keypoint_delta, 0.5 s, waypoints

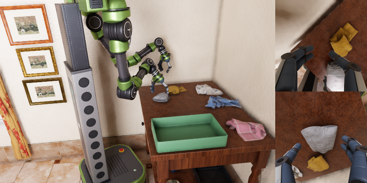R 136 700 1434, 13 99 9, -86 7 51, 107, tips 0 -63 146, 12 62 147, -12 61 147. L 194 610 1653, -2 99 11, 75 9 -65, 40, tips 0 29 146, 12 -28 147, -12 -28 146. Base. Camera 1542, -2 43 90, 100 5 0

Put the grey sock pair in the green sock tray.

R519516532488501469481503475t500500500i500500500m500500500 L500500500497500503503500497t500500500i500500500m500500500 B500500500
